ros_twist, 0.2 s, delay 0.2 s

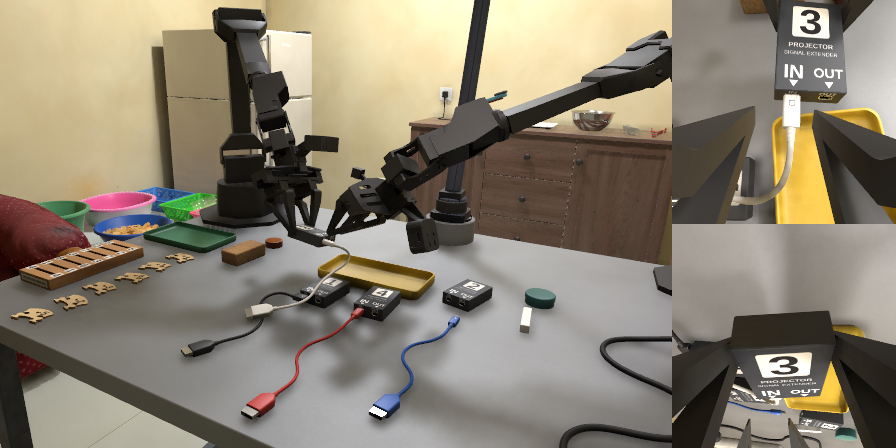R 276 -193 851, 23 43 -87, -97 17 -17, 44. L 306 -107 866, -3 -72 -70, -97 18 -14, 30. Camera 1028 235 1122, -86 -42 -29, -44 90 1

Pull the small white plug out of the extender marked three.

right_twist: {linear: {x: 0.000, y: 0.000, z: 0.000}, angular: {x: 0.00, y: 0.00, z: 0.00}}
right_gripper: {position: 0.040}
left_twist: {linear: {x: -0.013, y: -0.026, z: -0.049}, angular: {x: -0.04, y: -0.06, z: 0.01}}
left_gripper: {position: 0.030}
